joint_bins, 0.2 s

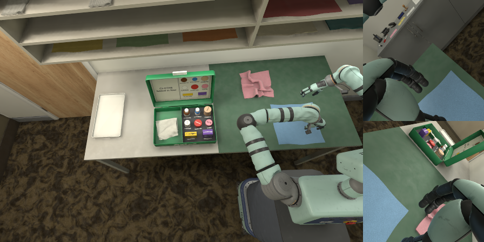R joints 90 48 -58 67 141 -90 -28, 606 -109 186, 0 3 -100, 0 100 3, 49, tips 12 9 104, 18 70 105, 3 70 105. L joints 95 42 -66 113 110 -66 19, 400 -70 187, 0 -3 -100, 0 100 -3, 49, tips 13 -8 105, 18 -70 106, 3 -70 105. Torso joints 183. Base. Camera 40 578 1209, 39 6 -92, -2 -100 -7

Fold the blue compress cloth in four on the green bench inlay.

124 127 128 129 125 131 125 154 128 128 128 128 128 128 128 128 128 125 125 126 127 122 130 129 155 128 128 128 128 128 128 128 128 128 128 128 128 128
